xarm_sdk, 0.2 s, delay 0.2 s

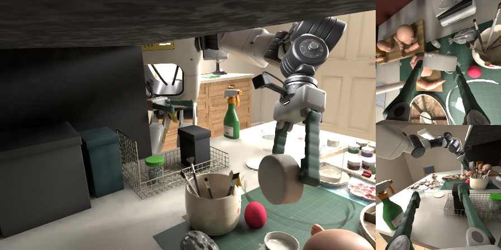R 328 165 182, 47 88 0, 88 -47 0, 106. L 851 482 160, 60 -16 -79, -76 -42 -49, 82. Camera 1275 394 377, -94 -21 -27, -20 98 -5
right.set_servo_cartesian([327.5, 164.9, 182.4, 110.4, -89.9, 131.7])
right.set_gripper_position(729)
left.set_servo_cartesian([850.8, 481.6, 160.1, -148.0, -21.9, -73.9])
left.set_gripper_position(563)

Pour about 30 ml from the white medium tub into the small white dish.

right.set_servo_cartesian([327.4, 165.0, 182.5, 121.1, -89.9, 121.0])
left.set_servo_cartesian([840.5, 482.7, 162.0, -140.2, -10.2, -86.1])
left.set_gripper_position(476)
